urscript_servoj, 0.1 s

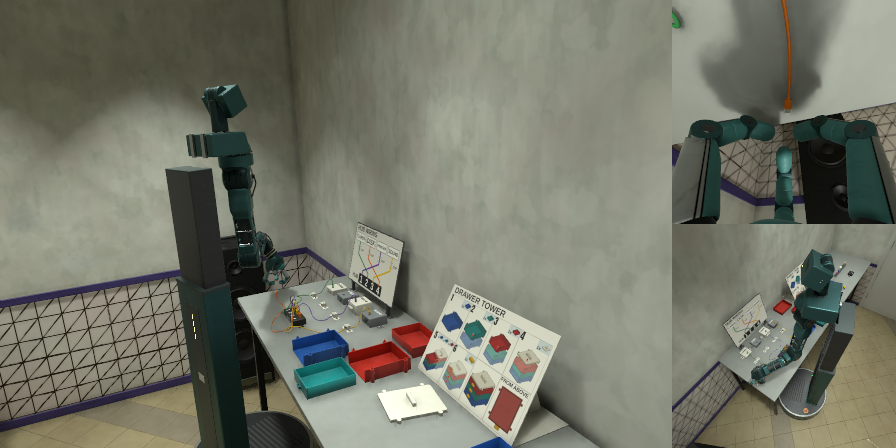R joints -49 4 94 -35 -99 -67, 357 231 46, 16 22 -96, -44 89 13, 24, tips 0 -20 136, 17 10 136, -17 10 136. Torso joints 781. Base. Camera -809 -1590 825, 64 74 -23, 75 -66 -6
servoj([-0.8583, 0.0660, 1.6386, -0.6117, -1.7229, -1.1625])
rq_move(214)
set_thumb([0.000, -0.020, 0.136])
set_index([0.017, 0.010, 0.136])
set_middle([-0.017, 0.010, 0.136])
set_torso([0.781])
set_base([0.000, 0.000, 0.0000])

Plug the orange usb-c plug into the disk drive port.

servoj([-0.8581, 0.0627, 1.6301, -0.6067, -1.7140, -1.1503])
set_index([0.018, 0.010, 0.136])
set_middle([-0.018, 0.010, 0.136])
set_base([0.000, 0.000, 0.0001])
